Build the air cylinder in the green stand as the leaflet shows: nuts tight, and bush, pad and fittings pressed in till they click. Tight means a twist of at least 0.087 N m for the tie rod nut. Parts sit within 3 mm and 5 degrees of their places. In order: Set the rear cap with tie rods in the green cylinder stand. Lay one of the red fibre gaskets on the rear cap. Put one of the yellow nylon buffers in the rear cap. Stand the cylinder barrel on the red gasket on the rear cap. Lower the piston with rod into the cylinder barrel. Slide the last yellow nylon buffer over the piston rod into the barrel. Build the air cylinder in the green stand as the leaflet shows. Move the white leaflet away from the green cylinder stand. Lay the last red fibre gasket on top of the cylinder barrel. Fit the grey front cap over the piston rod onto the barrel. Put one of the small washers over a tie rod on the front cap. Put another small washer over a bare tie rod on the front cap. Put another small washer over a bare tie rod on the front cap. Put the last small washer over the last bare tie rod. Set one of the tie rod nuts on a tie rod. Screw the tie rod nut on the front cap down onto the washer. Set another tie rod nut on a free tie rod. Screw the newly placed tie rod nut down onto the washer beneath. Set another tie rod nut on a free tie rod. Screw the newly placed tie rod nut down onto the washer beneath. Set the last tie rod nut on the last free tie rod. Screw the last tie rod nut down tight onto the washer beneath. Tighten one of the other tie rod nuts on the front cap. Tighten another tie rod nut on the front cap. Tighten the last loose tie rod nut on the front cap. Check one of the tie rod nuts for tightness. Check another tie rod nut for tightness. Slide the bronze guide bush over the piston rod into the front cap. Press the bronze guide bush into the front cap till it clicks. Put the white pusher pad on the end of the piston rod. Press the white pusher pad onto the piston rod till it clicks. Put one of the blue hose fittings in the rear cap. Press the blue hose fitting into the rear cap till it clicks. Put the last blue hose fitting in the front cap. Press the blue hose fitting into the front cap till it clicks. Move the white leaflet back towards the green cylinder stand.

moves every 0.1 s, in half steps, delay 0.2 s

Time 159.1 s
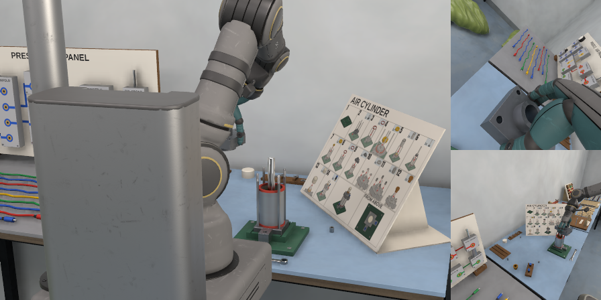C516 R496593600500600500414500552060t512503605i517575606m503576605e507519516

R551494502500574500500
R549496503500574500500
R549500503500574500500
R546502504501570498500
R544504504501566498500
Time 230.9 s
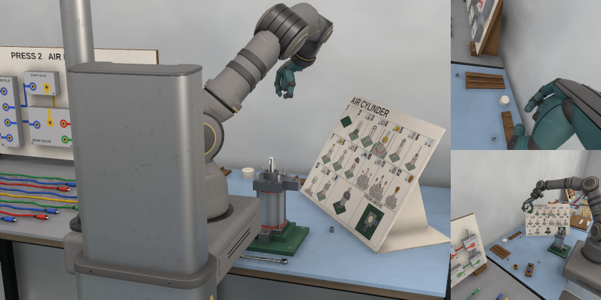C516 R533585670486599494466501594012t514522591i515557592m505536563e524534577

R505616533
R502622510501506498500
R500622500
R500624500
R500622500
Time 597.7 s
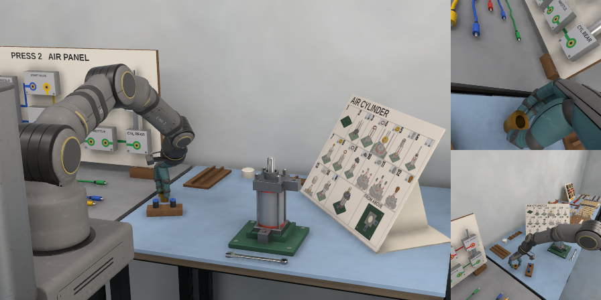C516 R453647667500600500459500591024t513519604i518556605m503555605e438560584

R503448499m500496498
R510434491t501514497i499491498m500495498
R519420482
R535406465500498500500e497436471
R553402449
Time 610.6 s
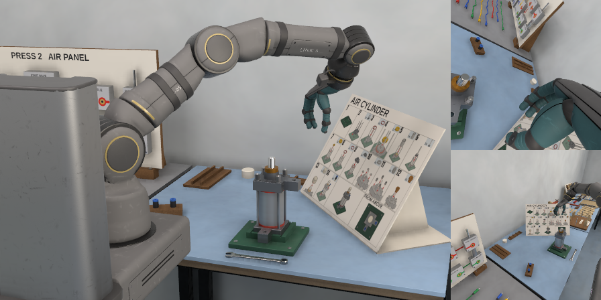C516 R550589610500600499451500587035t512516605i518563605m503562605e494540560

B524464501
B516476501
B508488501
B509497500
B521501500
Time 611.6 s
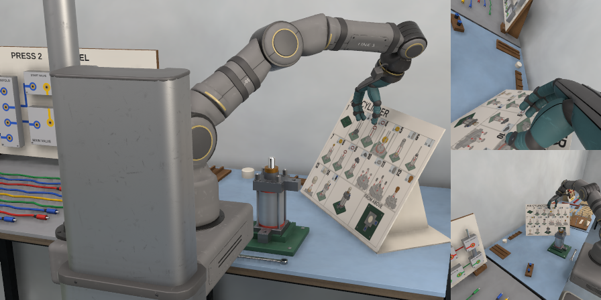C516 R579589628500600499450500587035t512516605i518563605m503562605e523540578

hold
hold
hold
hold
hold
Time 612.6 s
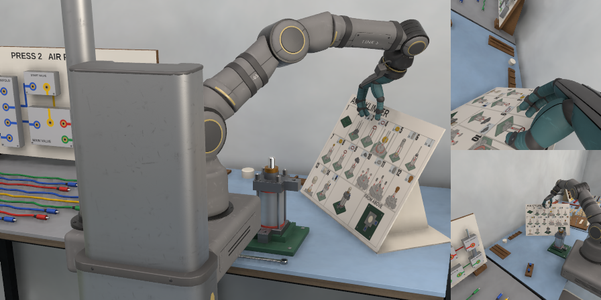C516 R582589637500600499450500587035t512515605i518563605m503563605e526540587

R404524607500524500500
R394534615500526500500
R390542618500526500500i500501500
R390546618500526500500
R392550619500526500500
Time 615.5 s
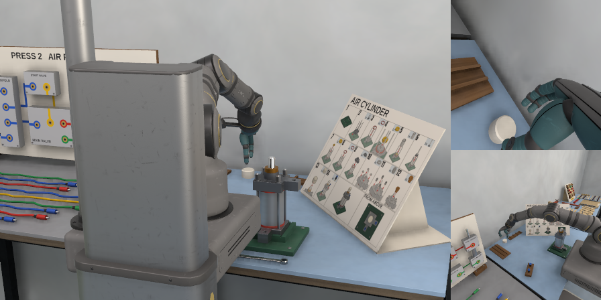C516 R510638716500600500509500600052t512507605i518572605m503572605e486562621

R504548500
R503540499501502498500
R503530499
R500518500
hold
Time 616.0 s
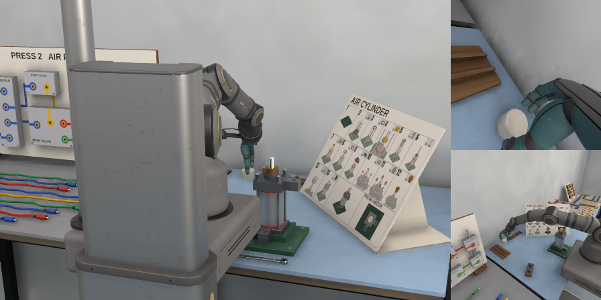C516 R511647716500600500509500600052t512507605i518572605m503572605e487568622

hold
hold
Rt500502500i500497500m501497500
Rt500504500i500495500m501495500
Rt500504500i500495500
Rt500504500i500495500m500495500
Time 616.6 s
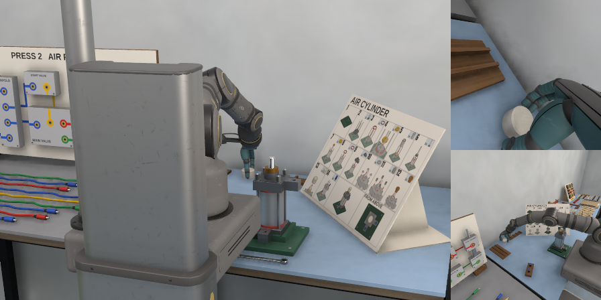C516 R511649716500600500510500600051t512507605i518571605m503571605e487570622

Rt500504500i500495500m500495500
Rt500504500i500495500m500495500
Rt500504500i500495500m500495500
Rt500504500i500495500m500495500
Rt500501500i500501500m500495500
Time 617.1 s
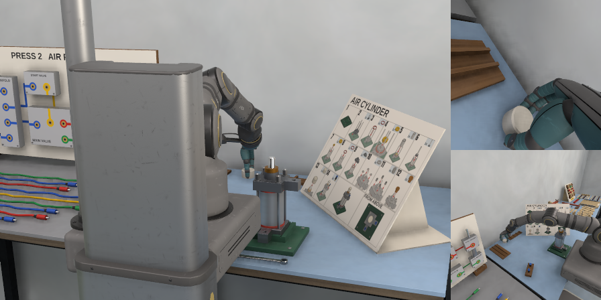C516 R511649716500600500510500600037t513514605i518563605m504563605e487570622

Ri500499500m499500500
Rt501507499i500496499m500499499
Rt501514498i500492499m500497499
Rt501513498
Rt501513498i500491499m500495499
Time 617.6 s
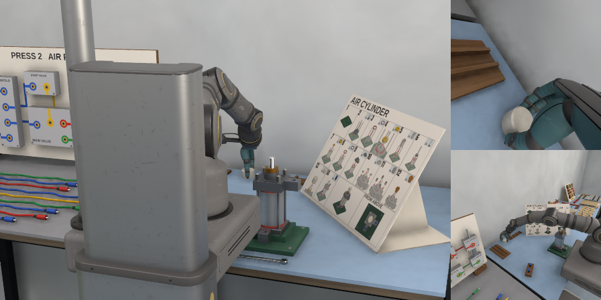C516 R511649716500600500510500600033t513515605i518561605m503560605e487570622

Ri499491498
hold
Rt500514497i499491498
hold
R503498499m500495499
R503486499t501515497i500491498
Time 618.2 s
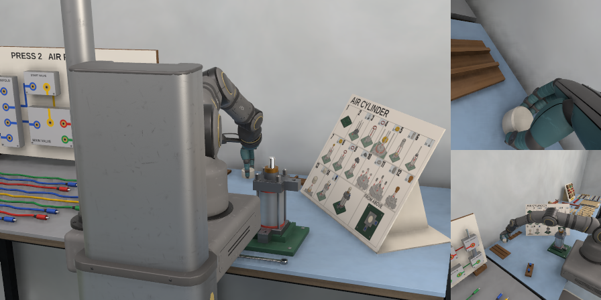C516 R511649716500600500510500600032t513516605i518560605m503559605e487570622

R501472498
R500462500i500490498m501495498
R500460500t501516497
R501472498
Rt501516496
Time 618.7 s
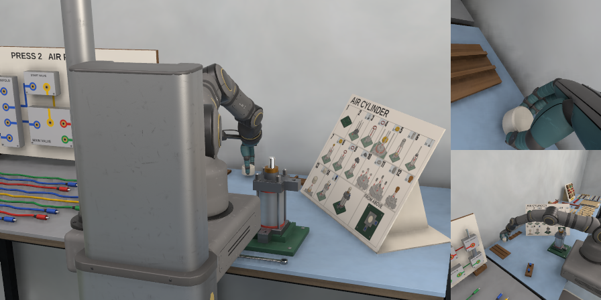C516 R511646716500600500510500600031t512516605i518560605m503559605e487567622

Rt501517496m500494498
Ri499490497
Ri499489497
B499500500
B492500500
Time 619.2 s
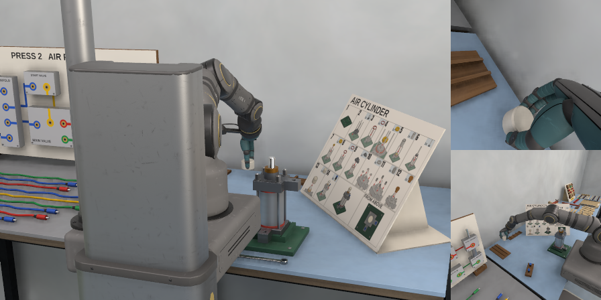C516 R511642716500600500510500599031t512516604i518560605m504559605e486565621

B478499500
B461498499
B448498499
B440498499
B438498500
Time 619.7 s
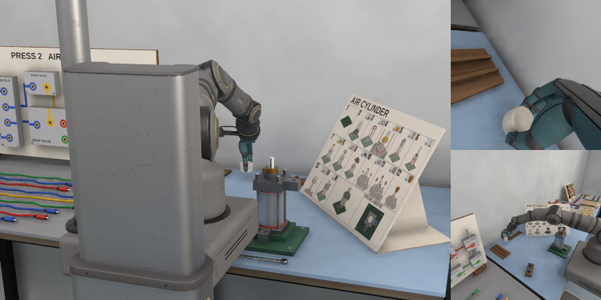C516 R509643709500600500510500599031t512516605i518559605m504559605e484564614

B441497500
B450498500
B463498499
B480499499
hold
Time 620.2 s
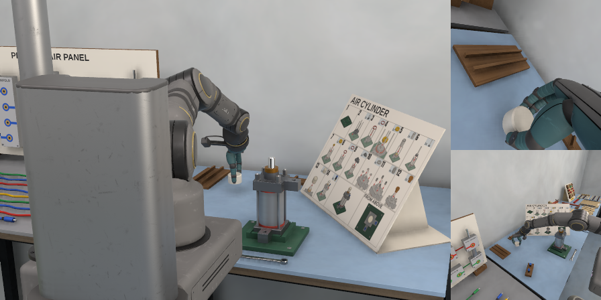C516 R500642680501600500510500599031t512516605i518559605m504559605e476565587

hold
hold
hold
R501496498
hold
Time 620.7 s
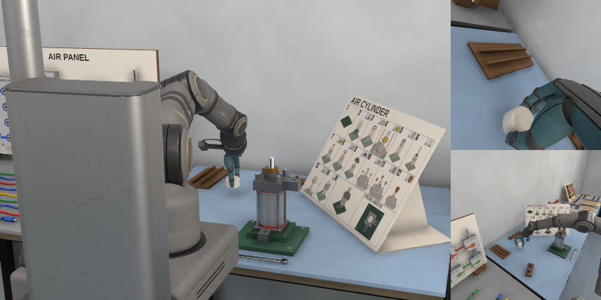C516 R499642676500600500510500599031t512516605i518559605m504559605e474565582

hold
hold
R501468498
R501436498
R501396498
R501378492500496500500
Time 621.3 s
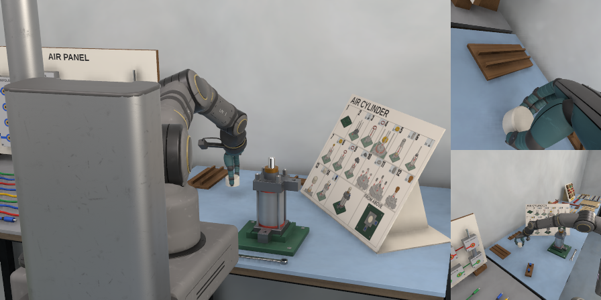C516 R499640676500600500510500599031t512516605i518559605m504559605e474564582

R509368469500486500500
R520372439500474500500
R528390410499462502500
R531412392497454501500
R534432380497446501500e538414423
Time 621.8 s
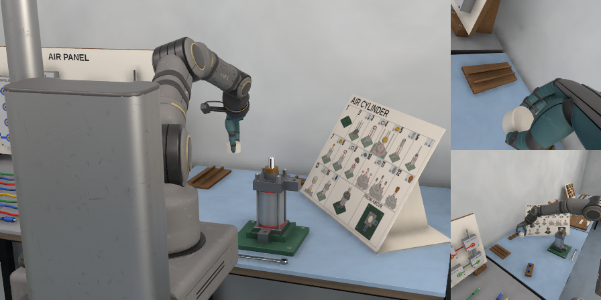C516 R500617672501600500504500600031t512516605i518559605m504559605e474547576

R536442372498442499500e535428424
R538452360500438500500e533438423
R542458351499434502500
R545466345499430502500
R546474343497430501500
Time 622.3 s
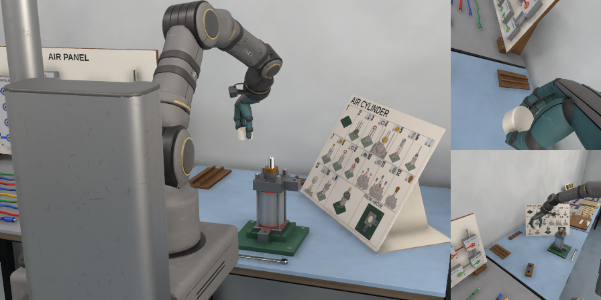C516 R508600643501600501462500592031t512516604i518559605m504559605e482528559

R545484345497430501500t502517496m500495499
R542496352497434501500
R533510382497446501500
R526520415497462501500
R513520454497478501500
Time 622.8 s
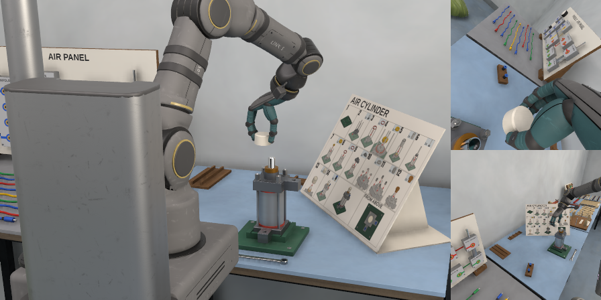C516 R517596614501600501425500566031t512516604i518559605m503559605e487521546

R507512479
hold
hold
hold
hold
hold
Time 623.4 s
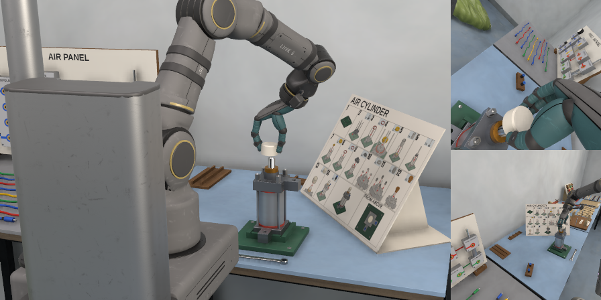C516 R520599602500600500414501551031t513516604i518560605m503559605e489521545

R502500501
hold
R501502503
hold
hold
R500498500
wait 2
R503500499
R504502500
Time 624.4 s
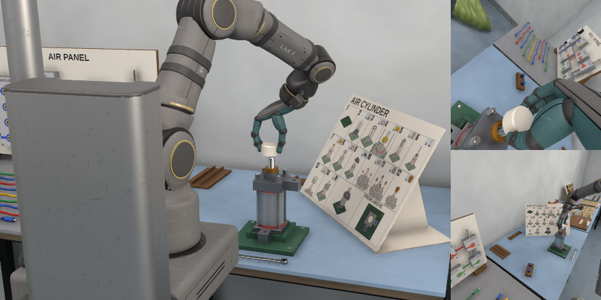C516 R520599603500600500414501551031t513516604i518560605m503559605e490521545

hold
R504504500
hold
R503504499
R500506500
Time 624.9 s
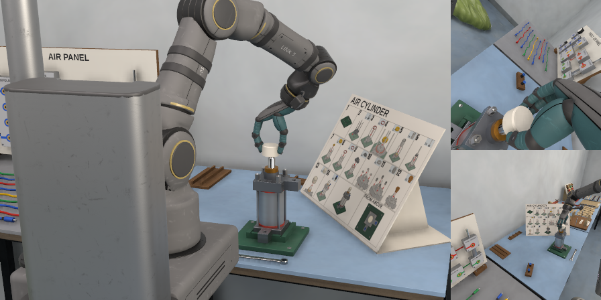C516 R520600603500600500414500551031t513516604i518560605m503559605e490522545

R500508500
R500512500
R500514500
R500516500
R500514500
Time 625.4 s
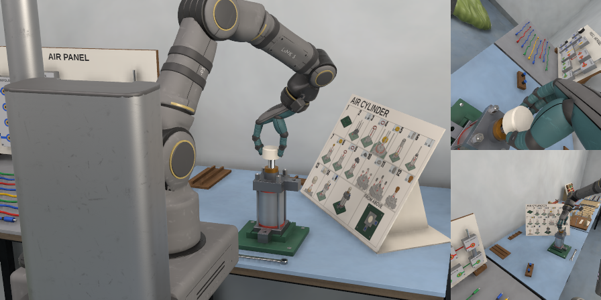C516 R520601603500600500414500551031t513516604i518560605m503559605e490522545

hold
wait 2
Rt501513497i499492498m501496499
Rt500504500i500497500m500499500
Rt500499500i500501500m500501500
Rt500499500
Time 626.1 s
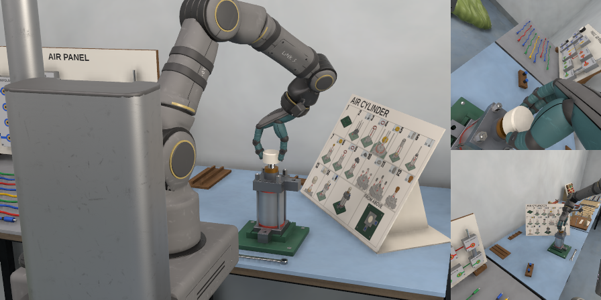C516 R520603602500600500414501551031t512516604i518559605m504559605e491523546

Rt500499500i500502500m500502500
Rt500498500i500503500m500503500
Rt501495500i500506500m500507500
Rt501495500i500507500m500508500
Rt500497500
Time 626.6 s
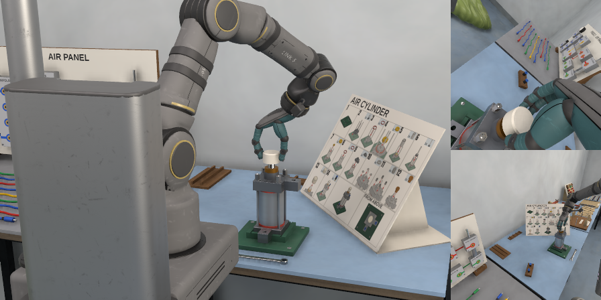C516 R520603602500600500414501551036t512513605i518562605m503561605e491523546

hold
Rt500501500
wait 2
R500488500
R501476498
R503468499
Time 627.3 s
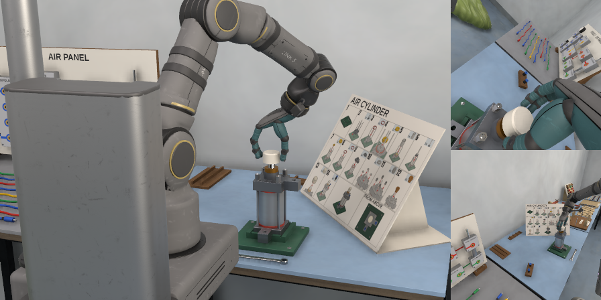C516 R520603602500600500414501551047t513510605i518569605m503569605e491523546

R503470499
R503478499
hold
hold
hold
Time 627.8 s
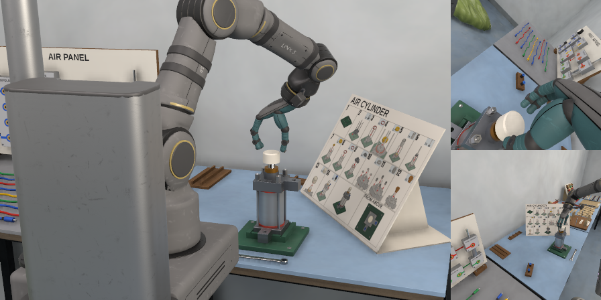C516 R521598602500600500414501551046t513510605i518569605m503569605e490521544

Rt500503500i500497500m500497500
Rt500505500i500495500m500495500
Rt500505500i500495500m500495500
Rt500505500i500495500m500495500
Rt500504500i500495500m500495500
Rt500504500i500495500m500495500
Rt500504500i500495500m500495500
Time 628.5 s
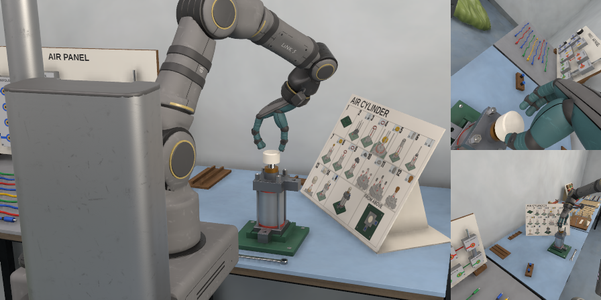C516 R521598602500600500414501551038t513514605i518564605m503564605e490521544

Rt500505500i500495500m500495500
Rt500505500i500495500m500495500
Rt500505500i500495500m500495500
Rt500505500i500495500m500495500
Rt500505500i500495500m500495500
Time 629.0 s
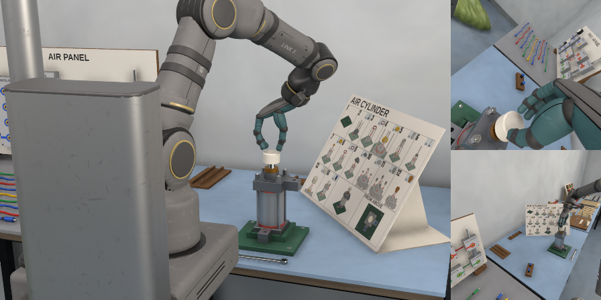C516 R521598602500600500414501551023t513521605i518556605m503556605e490521544

Rt500505500i500495500m500495500
Rt500505500i500495500m500495500
Rt500505500i500495500m500495500
Rt500505500i500494500m500495500
Rt500506500i500494500m500494500
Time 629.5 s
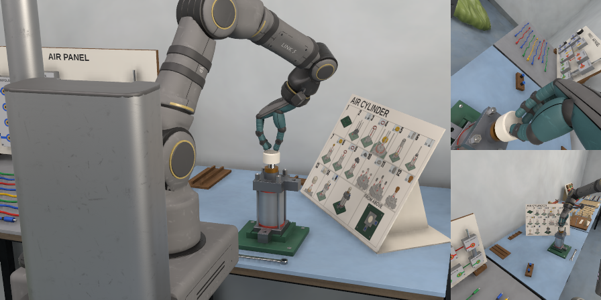C516 R521598602500600500414501551009t513528605i518549606m503549605e490521544

Rt499506500
Rt500503499m500499499
Rt501509496i499493497m500497498
Rt501513495i499491497m500496498
Rt502517493i499489495m500494498
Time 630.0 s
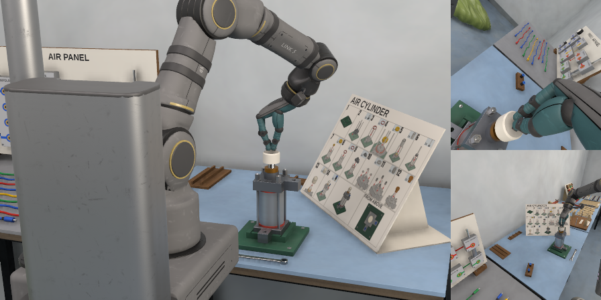C516 R521598602500600500414501551000t513534605i518543606m503542606e490521544

Rt501508498i499495498m500498500
Rt501503499i499497499m501500500
Rt501502500i498499500m501500500
R500506500
R500514500t500502499
R500520500t500502499i500498499
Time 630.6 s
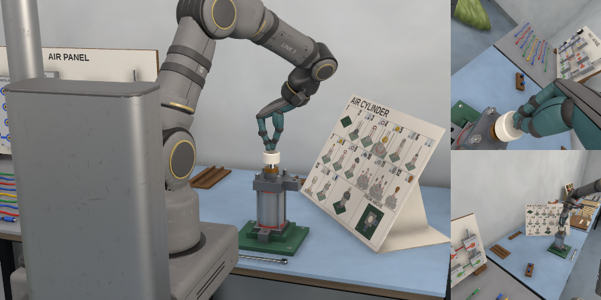C516 R521598602500600500414501551000t512536604i519543606m503541605e490521544

R502522501502500501500
R501526503t501508497i499494498m500498499
R501532503t502514494i498491496m500496498
R501534503t502518493i498489495m500495497
R501532503t503520491i498487494m500494497
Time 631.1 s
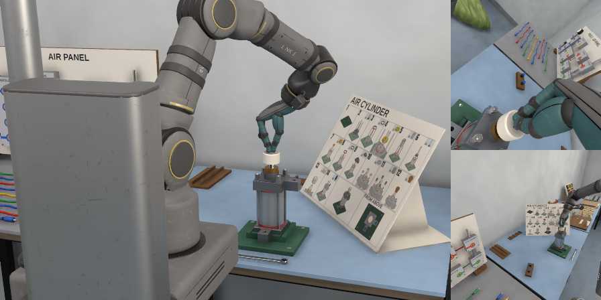C516 R521599602501600501414500551000t512536604i518541605m504541605e490521545

R501532503497500501500
Rt503518492m501495498
Rt503515494i498490495m501497498
hold
Rt502507498i498496498m500499499
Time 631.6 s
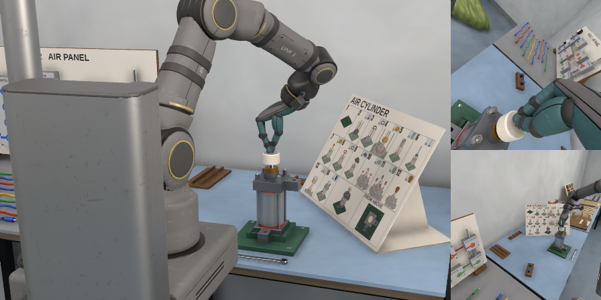C516 R520599602500600501414500552000t511538603i518540605m503539604e490522545

R502530501
R499522502t502507498i497497499
R501512503t504516492i498490495m501494497
R499498502
R499484502t504512494i499492496m501495498
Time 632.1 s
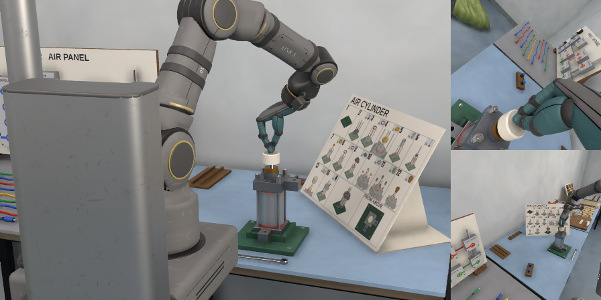C516 R521599602500600501414500552000t511540603i518539604m503541604e490522545

R499470502t504515493i499490495m501494498
R500462500
R500470500
Rt503513494i498492496
Rt503512494m500494497
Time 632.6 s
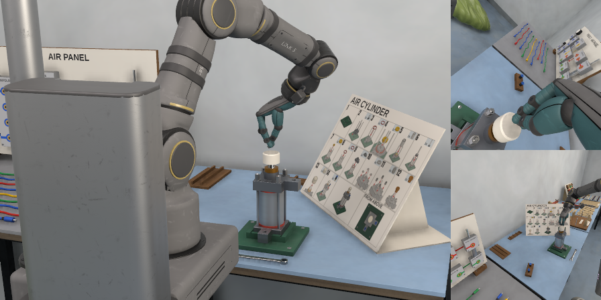C516 R521596602500600500414500552000t512541603i519538604m504541605e489521544

hold
hold
R502482501
R502464501t503506497i502496499m501497498
R502454501t502498500i503502501m500499500
